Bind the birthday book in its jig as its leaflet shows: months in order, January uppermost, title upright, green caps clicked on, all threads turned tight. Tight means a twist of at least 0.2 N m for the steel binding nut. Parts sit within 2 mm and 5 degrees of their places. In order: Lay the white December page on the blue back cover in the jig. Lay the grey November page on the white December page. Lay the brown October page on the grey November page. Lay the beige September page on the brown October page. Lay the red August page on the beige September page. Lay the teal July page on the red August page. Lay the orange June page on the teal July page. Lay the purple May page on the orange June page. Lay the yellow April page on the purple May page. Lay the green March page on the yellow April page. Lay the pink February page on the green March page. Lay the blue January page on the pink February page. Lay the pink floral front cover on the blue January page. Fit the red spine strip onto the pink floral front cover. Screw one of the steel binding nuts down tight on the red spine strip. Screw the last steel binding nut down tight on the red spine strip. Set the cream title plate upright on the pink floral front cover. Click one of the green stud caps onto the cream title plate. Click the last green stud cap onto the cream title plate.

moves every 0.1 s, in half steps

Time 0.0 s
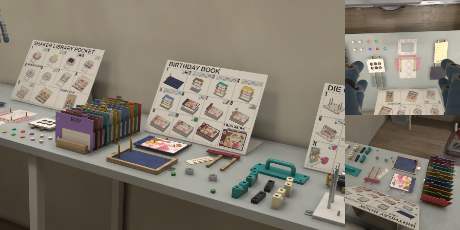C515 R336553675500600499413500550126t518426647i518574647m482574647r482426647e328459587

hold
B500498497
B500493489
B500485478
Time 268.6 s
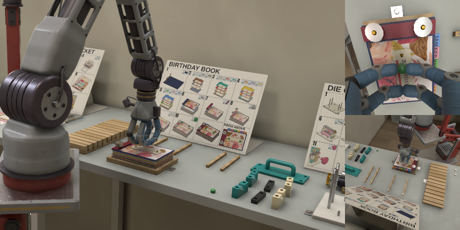C515 R485621600500600500557500582009t519487630i518512630m482507628r482494628e458477562

R498502501
R487508509t500505497m500497498
R478512515
R485512510
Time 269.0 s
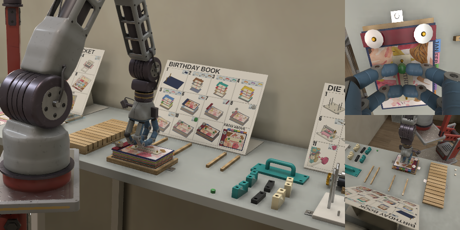C515 R482622602500600500557500582009t519487630i518512630m482506628r482494628e457477563

R495510503i500492496m500498499r500502499
R500508500t500505498
R500506500
R500506500
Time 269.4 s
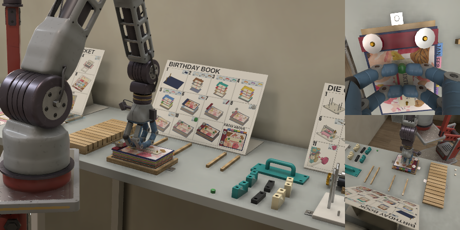C515 R482624602500600500557500582009t519487630i518512630m482506628r482494628e458478565

R500508500
hold
hold
Rt500504497i500493496m500499499r500501499
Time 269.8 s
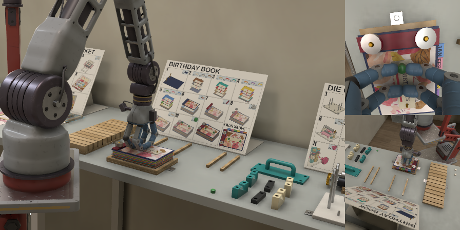C515 R482625602500600500557500582009t519487631i518512630m482506628r482494628e458479566

Rt500502499i500497499m500499500
Rt500500501i500499500m500499500r500501500
Rt500499500i500501500m500501500r500499500
hold
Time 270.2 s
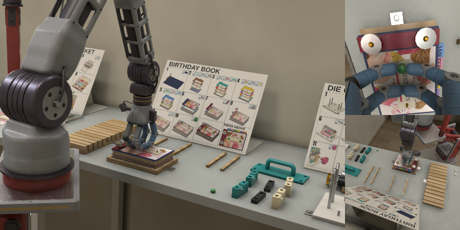C515 R482625602500600500557500582011t519486631i518513631m482507629r482493628e458479565

Rt500499500i500501500m500501500r500499500
Rt500498500i500501500m500502500r500498500
Rt500496500i500504500m500504500r500496500
hold
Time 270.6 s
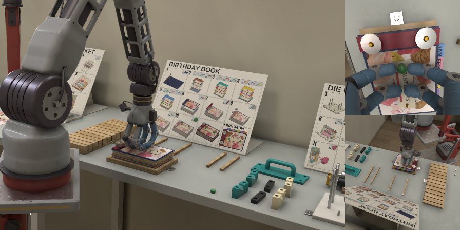C515 R482625602500600500557500582017t519483631i518516631m482510628r482490628e458479566

Rt500499500i500502500m500505501r500495501
Rt500501500m500505502r500495502
R499494498i500499500
R499488498
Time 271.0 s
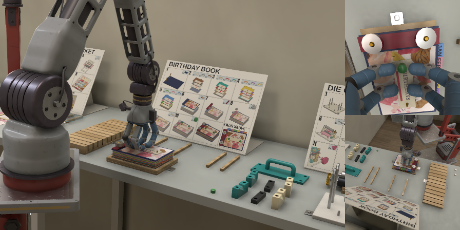C515 R481624602500600500557500582018t519483631i518517631m482515630r482485630e458479565

R497484495r500498501
R494486492
R493490490
R493498490m500501500
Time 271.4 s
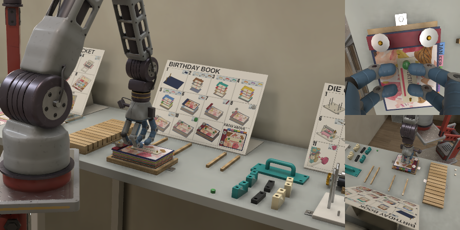C515 R480622601500600500557500582017t519483631i518516631m482515630r482484630e456476563

R494506492
R497512495
R499514498
R499514498
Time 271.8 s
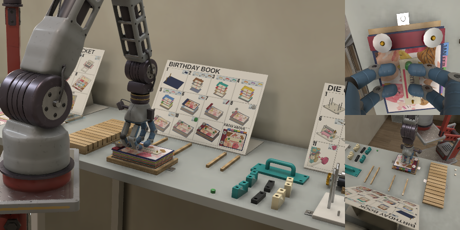C515 R480623600500600501557499582017t519483631i518516629m482516630r482484631e456477563

R499514498
hold
R498504497i500501504
R498494497
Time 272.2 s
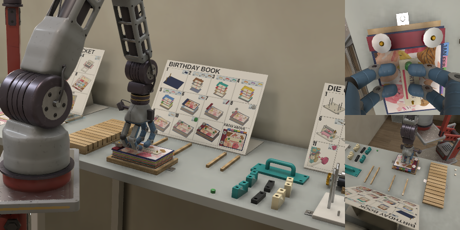C515 R480623600500600501557499582017t519483631i518516629m482516630r482484631e457477563

R501490502i500502504
R507492510i500501503
R509498513i500499500
R508506512
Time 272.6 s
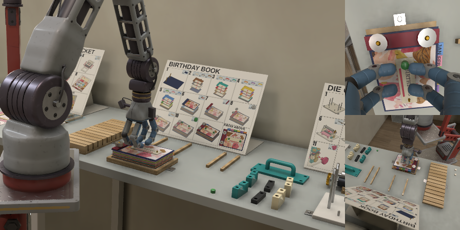C515 R481622601500600500557500582018t519483631i518517632m482516630r482484631e456477563

R506512508i500499498
R502516503
R500512500
R500506500
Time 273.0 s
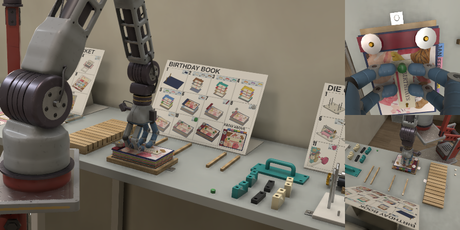C515 R482625602500600500557500582017t519483631i518516631m482516630r482484631e458479565

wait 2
Rt500501500
Rt500504500i500496500m500496500r500504500
Rt500505500i500495500m500495500r500505500
Rt500505500i500495500r500505500
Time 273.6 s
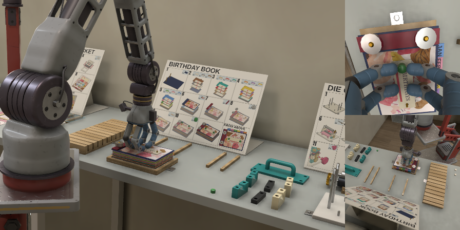C515 R482625602500600500557500582011t519486631i518514631m482513630r482487631e458479565

Rt500499499i500499500m500495500r500505500
Ri500500499m500495500r500505500
Rm500495500r500505500
Rm500495500r500505500
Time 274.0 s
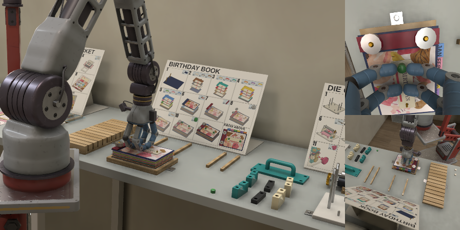C515 R482625602500600500557500582013t519485630i518514631m482508631r482493631e458479565

Rt500502500i500498499m500499499r500501499
hold
Ri500497499m500499499r500501499
hold
R500498500m500499500
R500494500t500502499
R500492500
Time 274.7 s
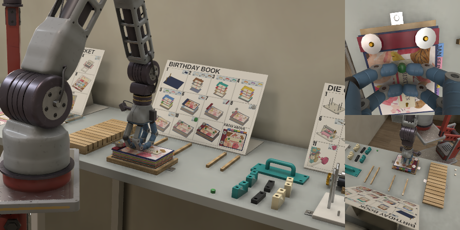C515 R482624602500600500557500582011t519486631i518513631m482507630r482493630e458479565

R500488500i500497499
R500488500
R500490500m500498499r500502499
hold
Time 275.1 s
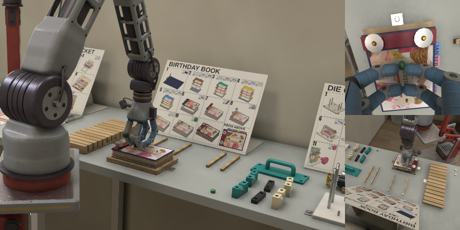C515 R482622602500600500557500582007t519488630i518510630m482507630r482493630e457477564

Rt500502501i500499501m500499500r500502500
Rt500505501i500496501m500497500r500503500
Rt500502501i500499501m500500501r500500501
R512486489t500496500i500504500m500507500r500492500
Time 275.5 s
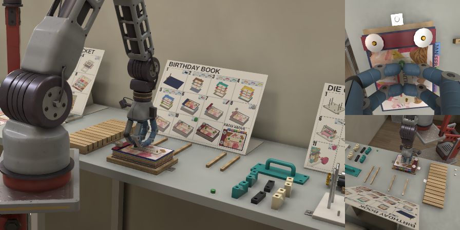C515 R482622602500600500557500582001t519491631i518508631m482507631r482494631e457477563

R533464470500498500500t500491500i500509500m500510499r500489499
R558464446500496500500
R578482430500494500500m500506500
R589498421500492500500
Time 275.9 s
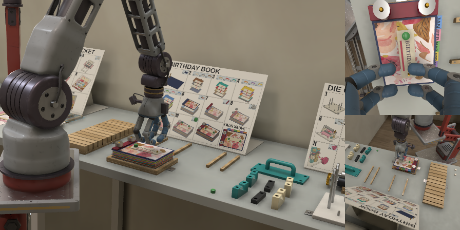C515 R493616592500600501555500584018t519483631i518516631m482516630r482483630e460474554

R590500420499492498500
R590500420499492498500
R590500420499492498500
R591500417497492499500
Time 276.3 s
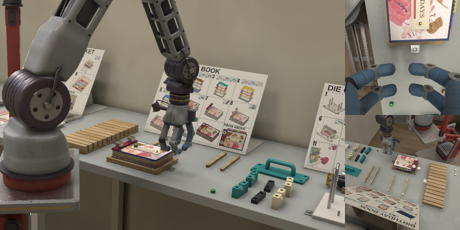C515 R509616577500600501550499587019t519482631i518517631m482517631r482483630e470475545

R591500417497492499500
R587504422499492498500
R582506425499494498500
R572514435499494498500
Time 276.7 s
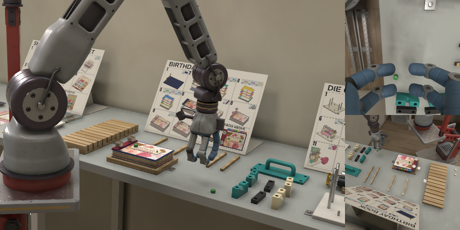C515 R530617558499600501545500589019t519482631i518517631m482517631r482483630e480478537

R562522446
R547534459499496498500
R535542469
R519534482
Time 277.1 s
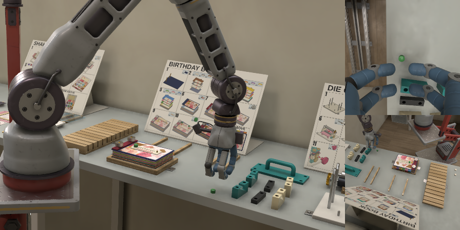C515 R541623549500600500542500591019t519482631i518517631m482517631r482483630e489483533

R507516493
hold
hold
R498504501
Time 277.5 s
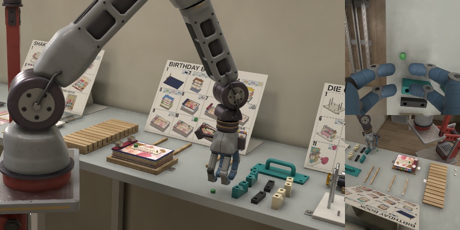C515 R542625548500600500542500591019t519482631i518517631m482517631r482483630e491485533

R497522502
R493540504
R493546504
R493540504
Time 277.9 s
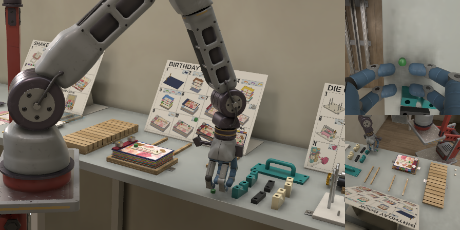C515 R541632549500600500542500591019t519482631i518517631m482517631r482483630e495488535

R497530502
R497522499
R500512500
hold
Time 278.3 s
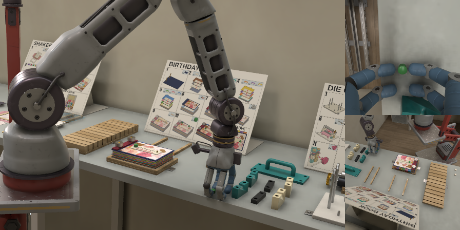C515 R540636549500600500542500591018t519483630i518517630m482517630r482483630e497491536

hold
Rt500504500i500497500m500497500r500503500
Rt500505500i500495500m500495500r500504500
Rr500504500
Rt500503501i500496501m500496501r500504501
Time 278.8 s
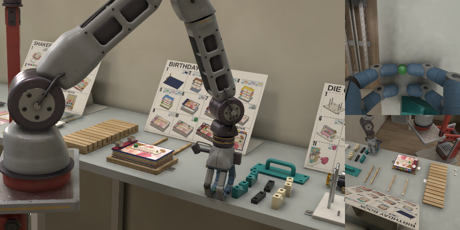C515 R540636549500600500542500591012t519487630i518514630m482513630r482486630e497491536

Rt500498500i500499500m500500501r500500501
Rt500505496i500489494m500490494r500510494
Rt500513491i500479485m500481486r500519486
Rt500518488i500474480m500475480r500525481
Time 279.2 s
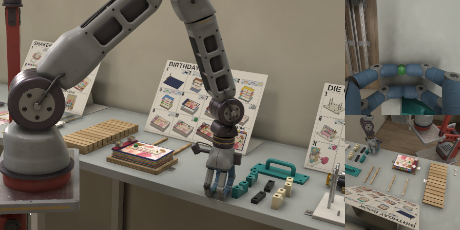C515 R540637549500600500542500591009t519487628i518512629m482506626r482494625e498491536

R500498500i500476483m500482487r500518488
R500492500t499518489i500474482m500481487r500519488
R495464503t499517490m500481488
R491426511t499516490i500475483m500482488r500517488
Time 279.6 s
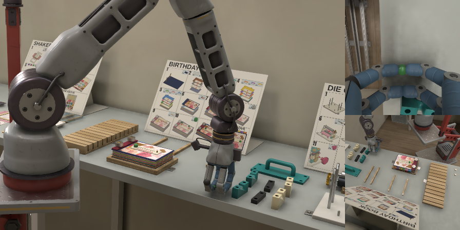C515 R539632550500600500542500591008t519488630i518512630m482506627r482495627e496489536

R479406526t500514491i500477485m500484489r500515490
R464416543t500511493i500481488m500488492r500511493
R446442563t500509495i500484491m500492495r500508496
R429474581t500507496i500487493m500494497r500505497
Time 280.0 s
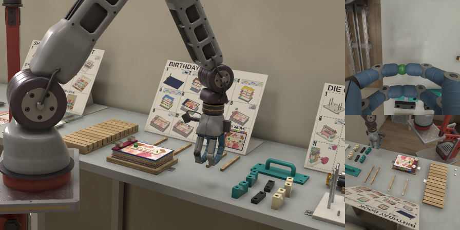C515 R532617558501600500542500591008t519488630i518512630m482505627r482494627e481478537

R420494593t500505497i500491495m500497498r500502499
R415500596t500503498i500493496m500500499r500499500
R416500593m500499499
R419504591t499505497i500492496r500501499
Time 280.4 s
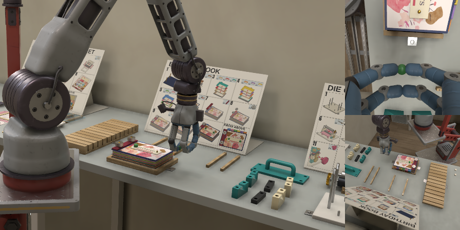C515 R513616580501600499542500591009t519487630i518512630m482506627r482493627e471476547

R431512580t499507497i500490495m500496498r500504498
R446526563t500508496i500489494m500495497r500506497
R465526541m500494497
R483516518t500505497i500492496m500498499r500502499
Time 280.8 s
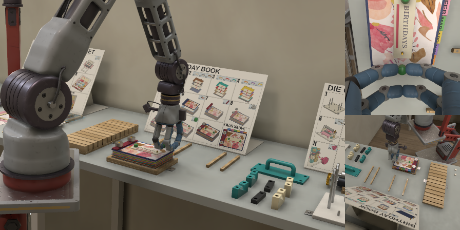C515 R503621592501600499542500591008t519488630i518512630m482506627r482494627e467478556

Rt500502499i500495498m500501501r500498501
R502500499501500502500i500496498m500502501
hold
R500500500i500495498
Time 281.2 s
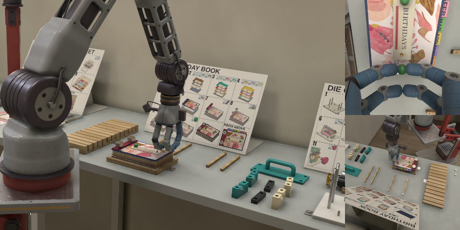C515 R503621592500600500542500591010t519487630i518512630m482508628r482492628e468478557

R491504504t500504498m500499500r500501500
R477510508i500494497m500499499
R473512511
R486510507
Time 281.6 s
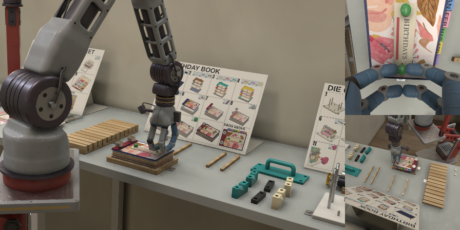C515 R499623593500600500542500591010t519487630i518512630m482507628r482492628e467479558

R497508502
R500508500
R500508500
R500508500
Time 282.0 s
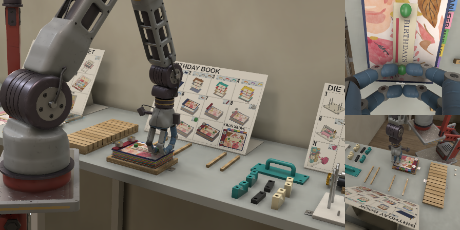C515 R499624593500600500542500591009t519487630i518512630m482507628r482492628e467480560

hold
hold
hold
Rt500502499i500497499
Rt500499500i500499500
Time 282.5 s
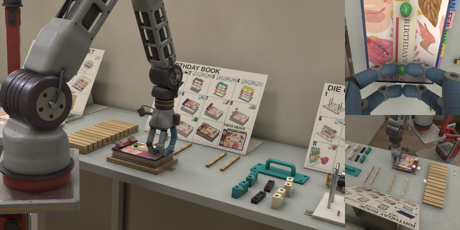C515 R499625593500600500542500591010t519487630i518512630m482507628r482492628e468480560

Ri500501500m500501500r500499500
Rt500499500
Rt500499500i500501500m500502500r500498500
Rt500499500i500501500m500502500r500498500
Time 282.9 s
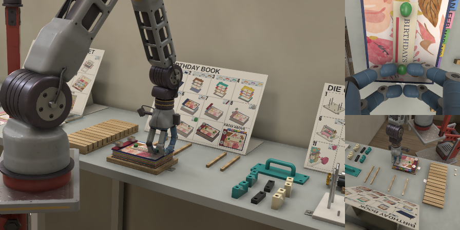C515 R499625593500600500542500591013t519485631i518514631m482508628r482491628e468480560

Rt500497499i500503499m500503500r500497500
Rm500503500r500497500
Rt500499500i500502500m500505501r500496501
Rm500505502r500496502
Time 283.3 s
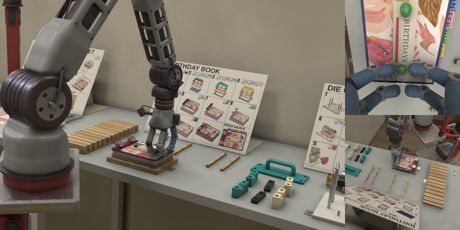C515 R499625593500600500542500591018t519483630i518516630m482512628r482488628e468480560

R500496500m500504502r500496502
R499490498
R499484496
R497484492m500501501
